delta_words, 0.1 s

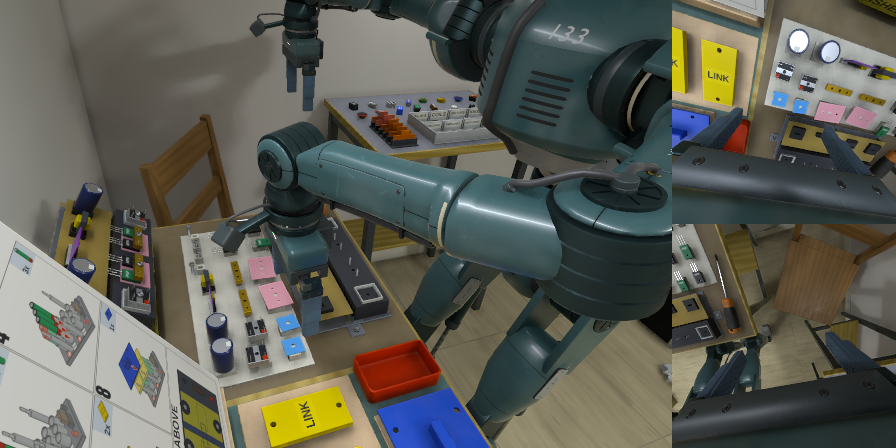R -59 318 954, 0 100 0, -35 0 94, 110. L -29 420 449, 2 100 5, -39 -4 92, 110. Base. Camera 534, 4 56 83, 100 -6 0

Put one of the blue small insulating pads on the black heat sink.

R right 0 L left 3 up 1 near 6 tipnear 2 cw 2 tipleft 1 B500500500
